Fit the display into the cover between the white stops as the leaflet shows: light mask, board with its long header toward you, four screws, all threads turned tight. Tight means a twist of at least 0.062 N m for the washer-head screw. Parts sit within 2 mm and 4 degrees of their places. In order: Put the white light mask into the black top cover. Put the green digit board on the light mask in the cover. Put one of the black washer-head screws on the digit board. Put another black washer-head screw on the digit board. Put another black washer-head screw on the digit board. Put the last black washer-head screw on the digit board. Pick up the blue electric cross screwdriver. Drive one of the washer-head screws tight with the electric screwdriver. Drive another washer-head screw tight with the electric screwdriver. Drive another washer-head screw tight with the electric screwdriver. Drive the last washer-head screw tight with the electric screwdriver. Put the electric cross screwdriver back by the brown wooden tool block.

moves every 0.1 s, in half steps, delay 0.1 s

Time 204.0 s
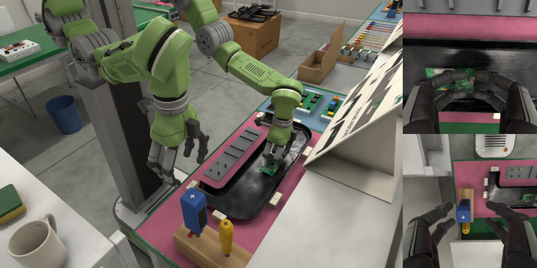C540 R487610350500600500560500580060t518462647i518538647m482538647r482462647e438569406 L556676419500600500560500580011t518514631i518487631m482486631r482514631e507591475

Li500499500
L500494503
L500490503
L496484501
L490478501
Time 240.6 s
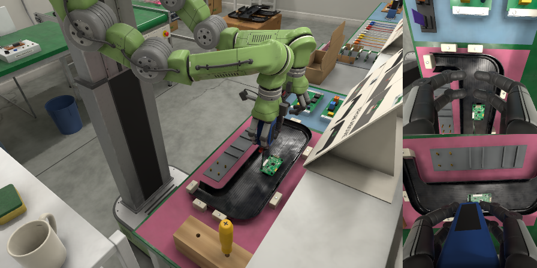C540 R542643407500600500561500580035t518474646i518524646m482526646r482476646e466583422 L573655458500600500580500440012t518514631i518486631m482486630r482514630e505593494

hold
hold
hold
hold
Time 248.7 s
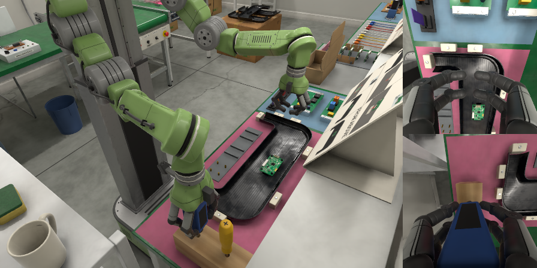C540 R492644341500600500561500580039t519471646i518527647m482529647r482473646e442585400 L573655458500600500580500440012t518514631i518486631m482486630r482514630e504594494

Rt500499500i500501500m500501500r500499500
Rt500498500i500502500m500502500r500498500
Rt500491500i500510500m500509500r500490500
Rt500490500i500511500m500509500r500489500
Rt500494500i500509500m500507500r500492500
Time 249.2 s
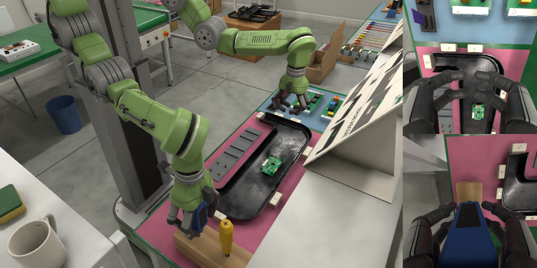C540 R492644341500600500561500580054t519464646i518534647m482535647r482466647e442584400 L573655458500600500580500440012t518514631i518486631m482486630r482514630e504594494

Ri500504500r500496500
hold
R497500503
R497496503
R499488501
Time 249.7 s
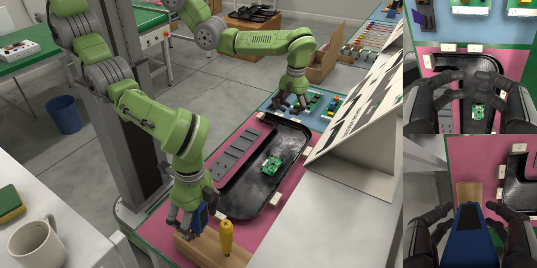C540 R492644341500600500561500580060t519462646i518538647m482538647r482462647e442585400 L573655458500600500580500440012t518514631i518486631m482486630r482514630e504594494

R499478501
R500468503
R499456501
R499448501
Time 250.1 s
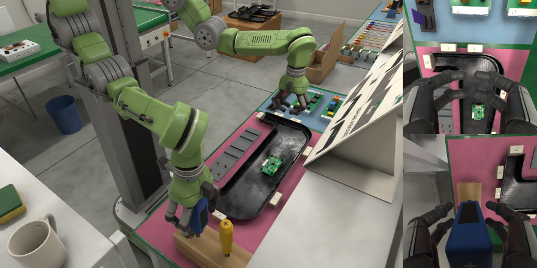C540 R492639341500600500561500580060t519462646i518538647m482538647r482462647e442583400 L573655458500600500580500440012t518514631i518486631m482486630r482514630e504594494

R499442501
R499440501
R499440501
R499440501
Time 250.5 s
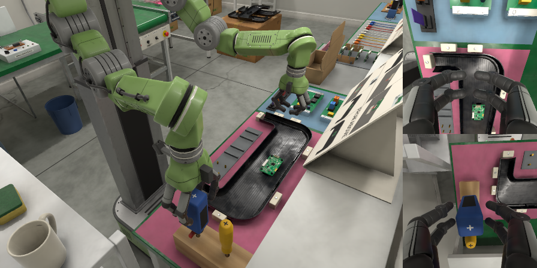C540 R492626341500600500561500580059t519462646i518538647m482538647r482462647e443578399 L573655458500600500580500440012t518514631i518486631m482486630r482514630e504594494

R499444501
R499452501
R499464501
R499474501
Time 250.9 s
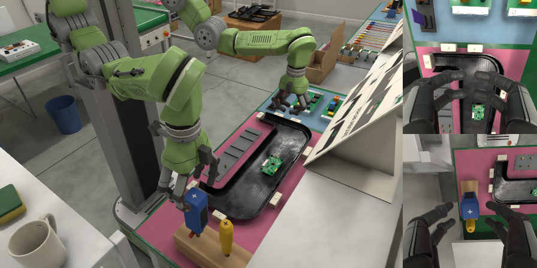C540 R492615341500600500561500580059t519462646i518538647m482538647r482462647e444572398 L573655458500600500580500440012t518514631i518486631m482486630r482514630e504594494

R497484503
hold
hold
hold
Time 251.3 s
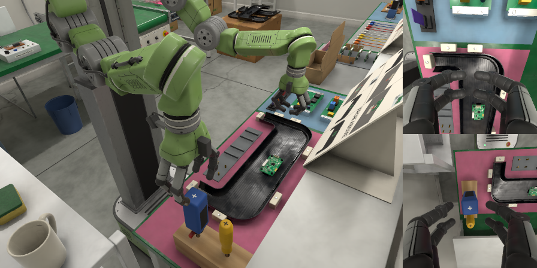C540 R492613341500600500561500580059t519462646i518538647m482538647r482462647e444571398 L573655458500600500580500440012t518514631i518486631m482486630r482514630e504594494

hold
hold
hold
hold
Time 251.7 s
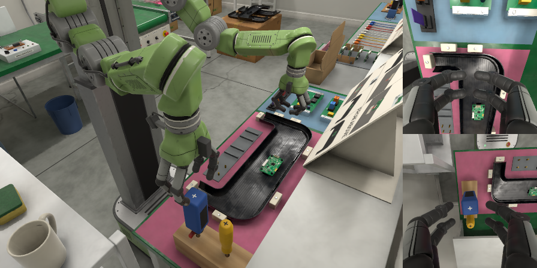C540 R492613341500600500561500580059t519462646i518538647m482538647r482462647e444571398 L573655458500600500580500440012t518514631i518486631m482486630r482514630e504594494

hold
hold
hold
hold
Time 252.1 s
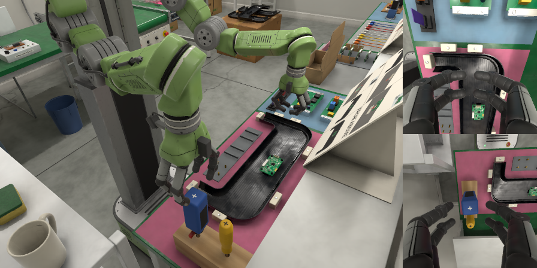C540 R492613341500600500561500580059t519462646i518538647m482538647r482462647e444571398 L573655458500600500580500440012t518514631i518486631m482486630r482514630e504594494

done
